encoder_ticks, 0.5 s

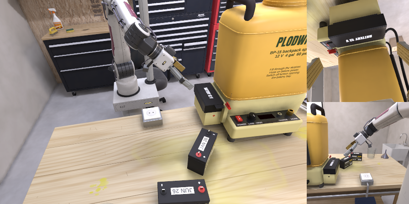R joints -13 6 104 -131 -64 87, 430 290 251, 5 71 -71, -100 6 0, 144. Camera 1050 74 635, -78 7 -62, 15 99 -7
1896,2116,3228,552,1317,3041,144

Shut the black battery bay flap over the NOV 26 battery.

done
